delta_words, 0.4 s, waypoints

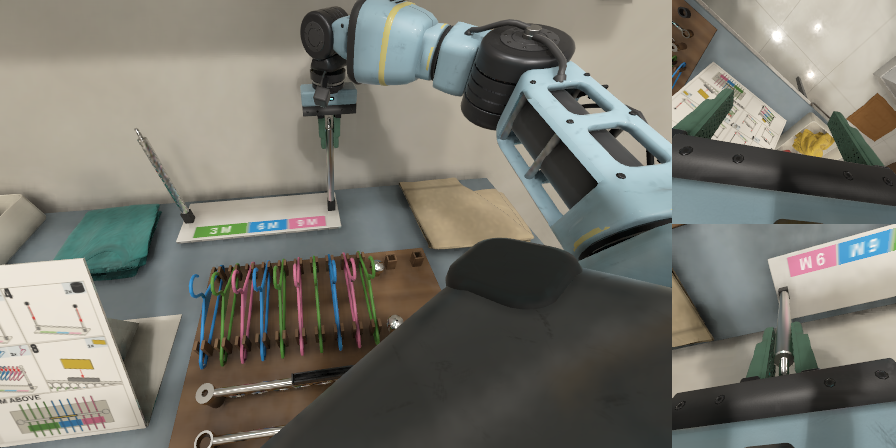R -15 310 554, 1 100 0, -99 1 -12, 18. L -467 76 -198, 0 100 0, -80 0 -61, 110. Base. Head -37 47. Camera 537, 0 73 68, 100 0 0

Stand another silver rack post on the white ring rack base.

R left 1 down 2 tipaway 0 open 24 L right 0 B500500500
